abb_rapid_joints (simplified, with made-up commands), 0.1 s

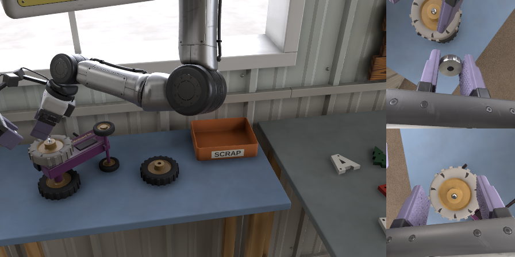R joints -28 -8 -41 109 -1 -66 135, 175 124 209, 15 53 -83, 96 -27 0, 69. L joints -53 4 8 134 42 -74 86, 110 198 237, 18 -51 -84, -98 -13 -13, 31. Torso joints 700. Base. Camera -746 175 749, 74 -39 -55, -46 -89 0
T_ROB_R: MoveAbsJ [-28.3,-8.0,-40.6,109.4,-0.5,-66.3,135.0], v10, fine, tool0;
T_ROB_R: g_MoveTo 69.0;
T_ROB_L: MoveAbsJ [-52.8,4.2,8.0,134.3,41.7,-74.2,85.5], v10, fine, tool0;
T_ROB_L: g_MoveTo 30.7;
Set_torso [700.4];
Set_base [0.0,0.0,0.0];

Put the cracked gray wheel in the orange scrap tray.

T_ROB_R: MoveAbsJ [-28.2,-7.9,-40.4,109.0,-0.3,-65.9,134.9], v20, fine, tool0;
T_ROB_L: MoveAbsJ [-52.8,4.2,8.0,134.4,41.7,-74.3,85.6], v10, fine, tool0;
T_ROB_L: g_MoveTo 1.4;
Set_base [0.0,-0.1,0.0];
